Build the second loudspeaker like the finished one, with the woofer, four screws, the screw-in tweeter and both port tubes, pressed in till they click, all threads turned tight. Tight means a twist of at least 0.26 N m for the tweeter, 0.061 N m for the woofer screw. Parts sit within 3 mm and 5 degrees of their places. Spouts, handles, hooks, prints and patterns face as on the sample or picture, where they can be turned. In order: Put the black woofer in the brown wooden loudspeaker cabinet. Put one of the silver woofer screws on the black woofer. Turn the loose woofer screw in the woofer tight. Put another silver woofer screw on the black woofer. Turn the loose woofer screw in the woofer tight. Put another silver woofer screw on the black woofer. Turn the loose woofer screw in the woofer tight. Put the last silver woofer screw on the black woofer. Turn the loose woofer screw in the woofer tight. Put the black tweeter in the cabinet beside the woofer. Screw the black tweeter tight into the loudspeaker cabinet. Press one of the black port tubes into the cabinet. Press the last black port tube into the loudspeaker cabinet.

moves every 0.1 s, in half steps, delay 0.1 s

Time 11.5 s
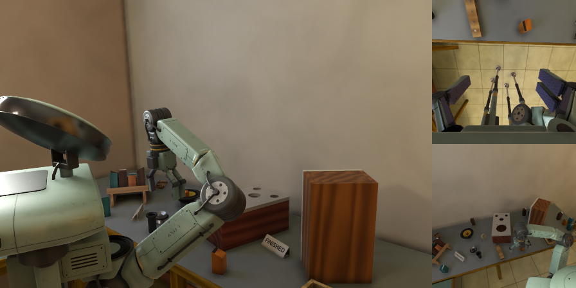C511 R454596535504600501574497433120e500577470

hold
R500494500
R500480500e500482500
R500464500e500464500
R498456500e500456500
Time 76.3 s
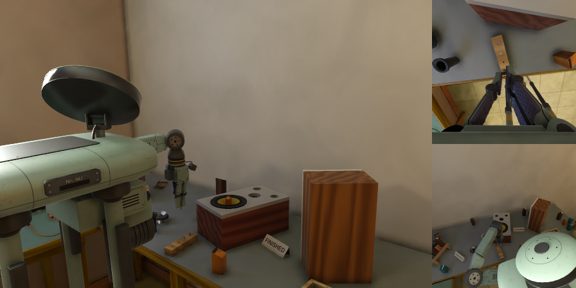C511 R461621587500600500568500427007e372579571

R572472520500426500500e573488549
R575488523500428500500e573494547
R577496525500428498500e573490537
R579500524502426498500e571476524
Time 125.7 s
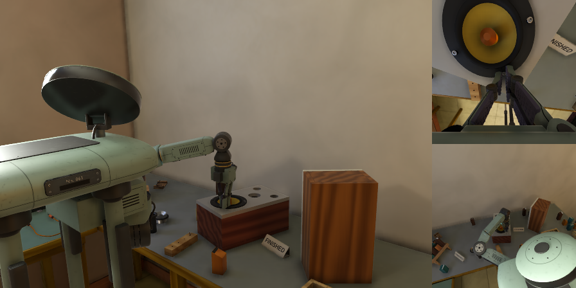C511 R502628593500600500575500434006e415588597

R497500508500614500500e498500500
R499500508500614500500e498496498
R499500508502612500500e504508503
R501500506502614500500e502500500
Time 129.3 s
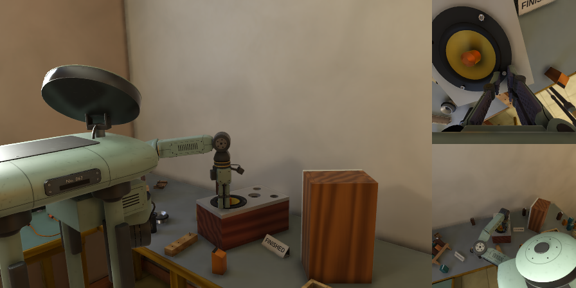C511 R502628594500600500528500404013e413579593

R505500495500386500500e504500501
R505500495500388500500e506504503
R507500497500384500500e506502501
R506500499500386500500e504496499
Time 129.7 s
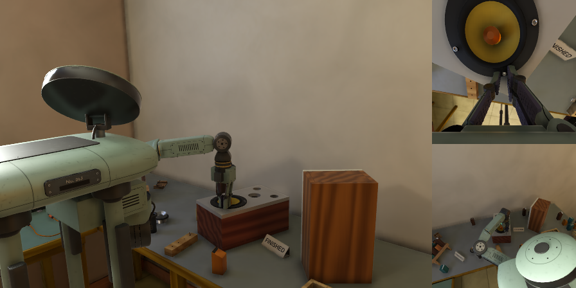C511 R503628593500600500591500459013e414580593

R506500501500384500500e504496499
R506500501500384500500e506504503
R506500503500384500500e506498501
R505500505500388500500
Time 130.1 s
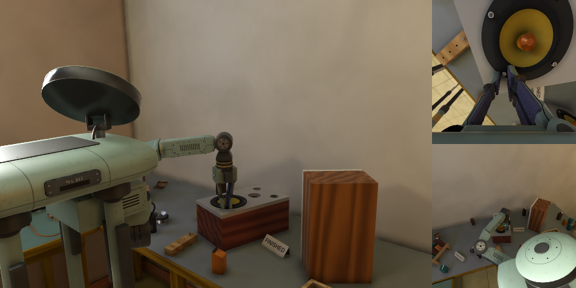C511 R504628593500600500590500543013e415580593

R505500505500394500487e503490496
R502498502500434500500e503510505
R502500502500474500500
R500500500
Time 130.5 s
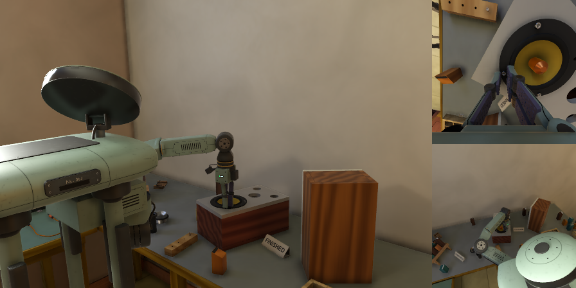C511 R505628594500600500541500591009e415578593

hold
hold
hold
hold
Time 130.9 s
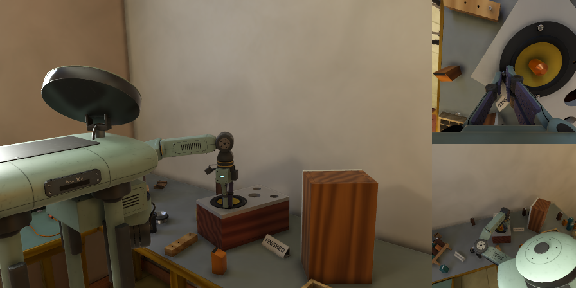C511 R505628594500600500539500592007e415579593

hold
hold
R498500498500548500500
R497500495500596500500
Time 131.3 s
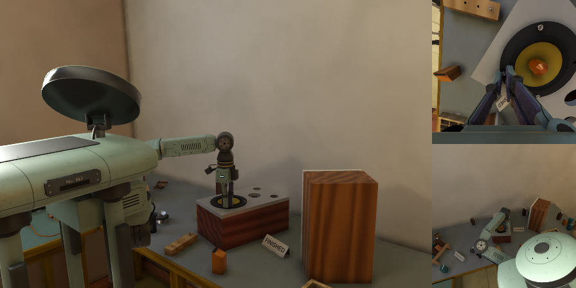C511 R505628594500600500539500592007e415579593

R495500495500616500500
R494500497500614500500e503548519
R494500499500614500500e502534513
R494500499500614500500e495510503
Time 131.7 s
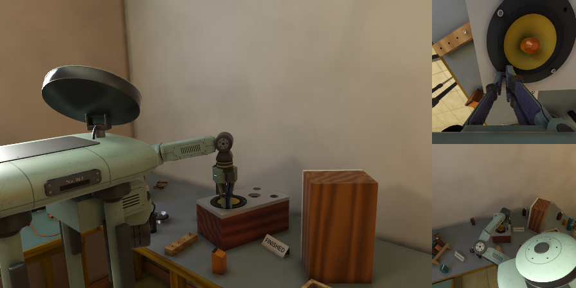C511 R504628593500600500593500537006e416587597

R494500501500614500500e492500499
R493500503500614500500e494496497
R493500503500616500500e494496497
R495500505500614500500e496500499
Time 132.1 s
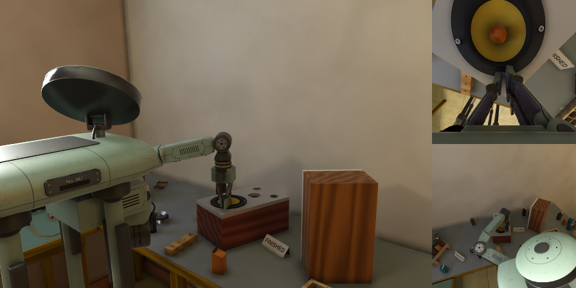C511 R503628593500600500588500453006e415588597

R495500505500616500500e498500500
R497500506500614500500e498500500
R499500508502614500500e498500500
R499500508502616500500e502500500
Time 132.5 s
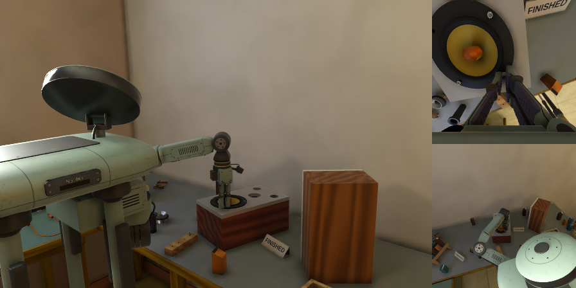C511 R502628594500600499522499402006e414588597

R501500506502614500500e502500500
R503500507500614502500e504494499
R503500507500614502500e504494499
R505500505502614500500e504498501
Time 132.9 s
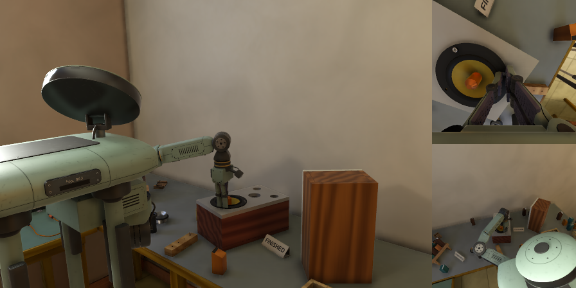C511 R502628595500600500439500421006e415588597

R505500505502614500500e508506503
R506500503500614500500e504500501
R506500501500616500500e506506503
R506500501500616500500e504494499
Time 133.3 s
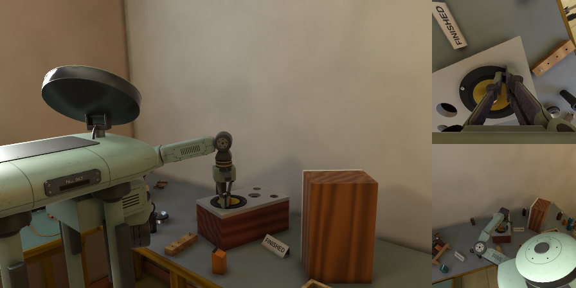C511 R503628596500600500400500494006e416588597

R506500499500614500500e504500501
R505500497500614500500e502494498
R505500497500614500500e502500500
R503500496500606500510
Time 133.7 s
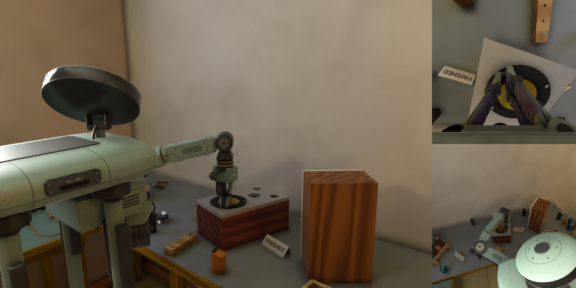C511 R505628596500600500432500573006e417588597

R502500498500568500507
R500500500500524498500
hold
hold
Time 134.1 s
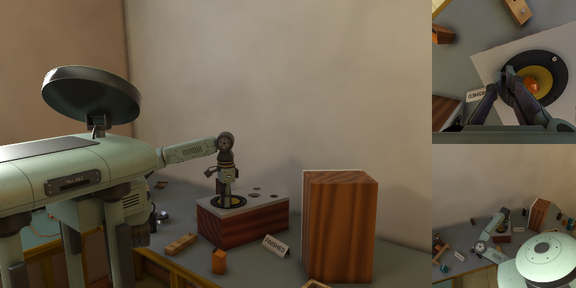C511 R505628595500600500477500597006e418591598

hold
hold
hold
R500500500500492500500
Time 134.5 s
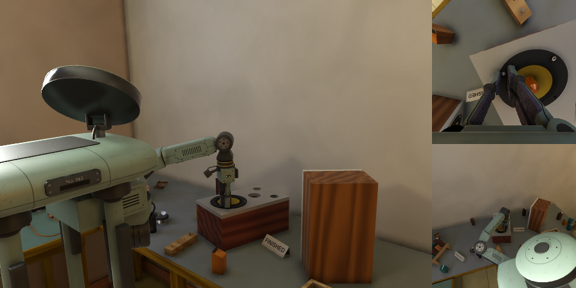C511 R505628595500600500477500597013e418591598

R500500502500452500500
R497500504500408500500
R497500506500388500500e489458484
R495500503500388500500
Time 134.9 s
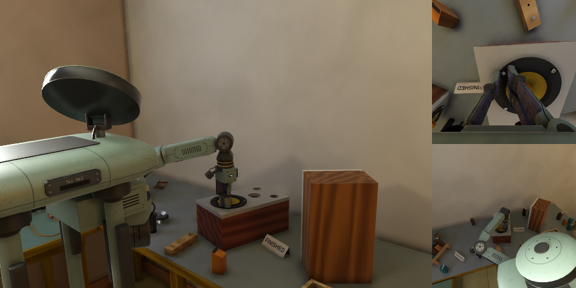C511 R505628596500600500444500583013e417588597

R495500503500386500500
R493500503500386500500e490480490
R494498501500386500500e491490494
R494500499500386498500e494506501
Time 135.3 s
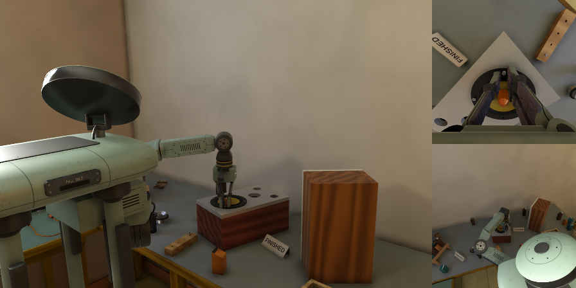C511 R504628596500600500401500512013e415580594

R494500497500384498500
R494500497500386500500e494500499
R495500495500386500500e496498499
R497502495498386500500e496504501
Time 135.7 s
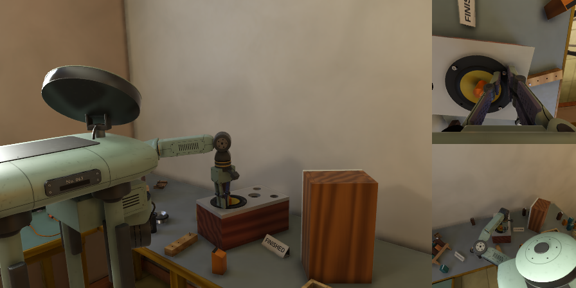C511 R502628596500600500427500432013e413580593

R497500495500386500500e496498497
R499500494500386500500e500502500
R501498492500386500500e502504502
R503500492500384500500e502502502
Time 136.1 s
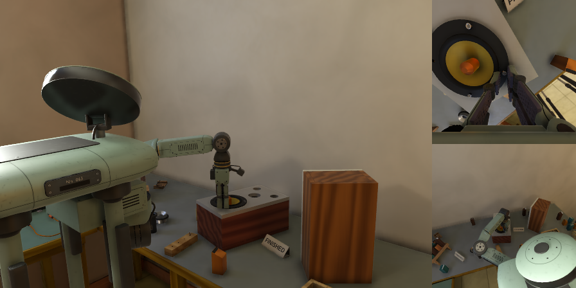C511 R502628595500600500503500400013e412580593

R503500494500386500500e504504503
R505500497500388500500e502496498
R507500497500386500500e504498501
R507500497500386500500e504496499
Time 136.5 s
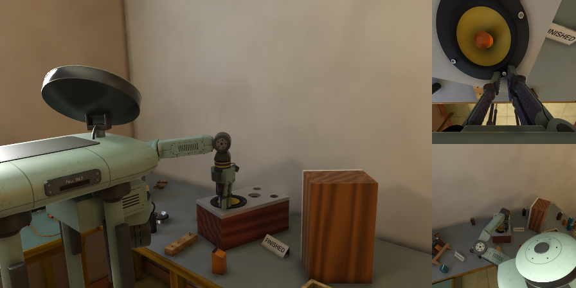C511 R502628593500600500579500438013e413580593

R506500499500384500500e506504503
R504500501500386500500e506504503
R506500501500384500500e506502503
R506500501500386500500e504496499
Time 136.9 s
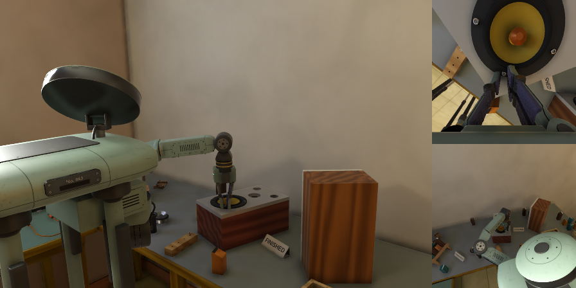C511 R504628593500600500598500519013e414580593

R506500503500386500500e504498499
R503500505500394500487
R503500505500434500500e501486494
hold
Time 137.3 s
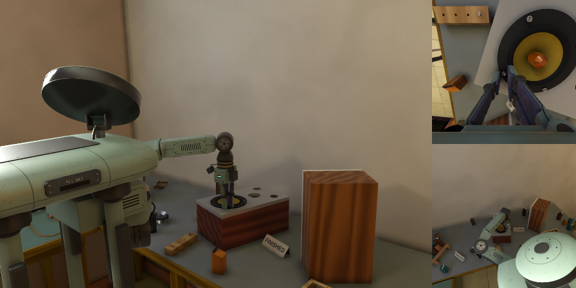C511 R505628594500600500550500586013e415578593

hold
R500500500500500500500
hold
hold
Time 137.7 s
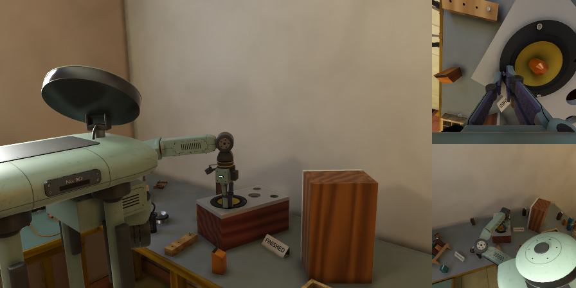C511 R505628594500600500541500591007e415578593

hold
hold
hold
R498500498500548500500
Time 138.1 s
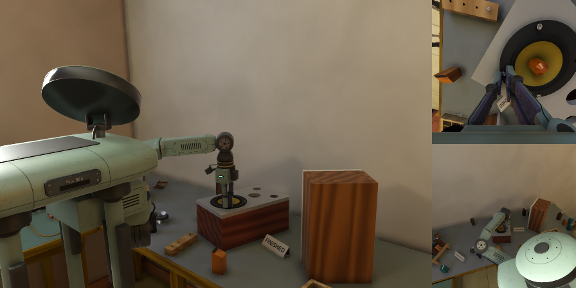C511 R505628594500600500541500591007e415578593

R497500495500596500500
R497500495500612500500
R494500497500616500500e503546519
R494500499500614500500
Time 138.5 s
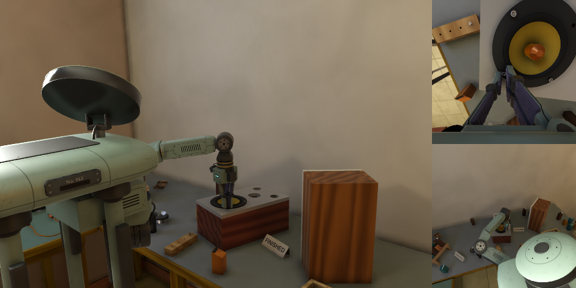C511 R504628593500600500584500555007e416583595

R494500499500612500500e495512503
R494500501500614500500e494502499
R494500501500612500500e492496497
R493500503500614500500e494500499
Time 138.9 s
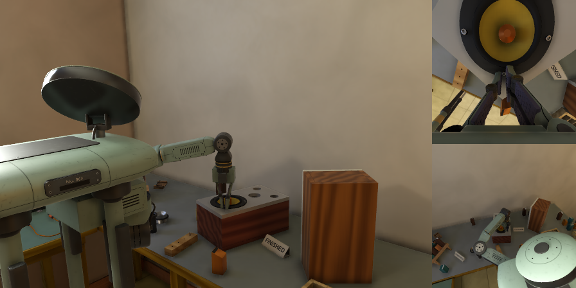C511 R503628593500600500596500472007e415588597

R495500505500614500500e494498499
R495500505500616500500e498504502
R497500506500612502500e498500500
R499500506500616502500e500502500
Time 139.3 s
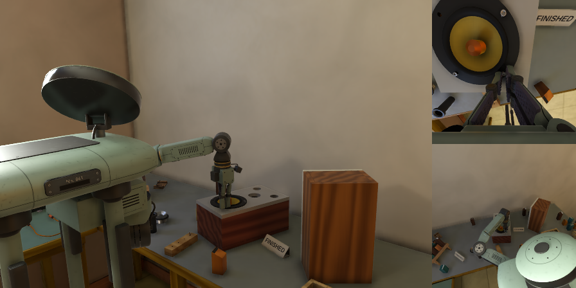C511 R502628594500600500541500409007e414588597

R499500506500614500500e498494498
R501500506500616500500
R501500506500614500500e502500500
R503500507500612500500e502500500
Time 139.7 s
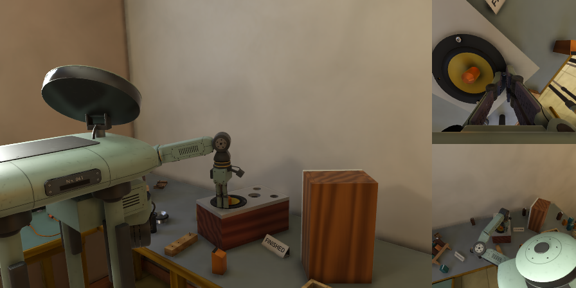C511 R502628595500600500456500410007e414589597

R503500505502616500500e502494498
R505500505502614500500e506500501
R506500503500616500500e506500501
R506500501500614500500e506500501
